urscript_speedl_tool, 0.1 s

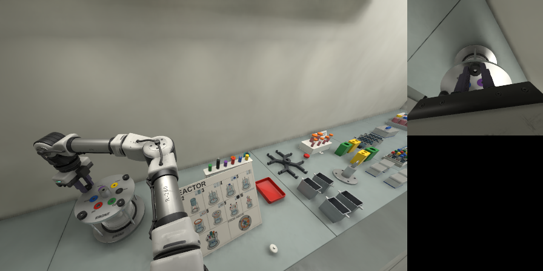R -491 497 353, 1 100 0, 7 0 100, 24. Base. Camera 700, 0 56 83, 100 0 0

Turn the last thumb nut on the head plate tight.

speedl(in_tool([-0.005, -0.005, 0.006, 0.02, 0.00, 2.13]), a=5)
rq_move(208)
set_base([0.000, 0.000, 0.00])
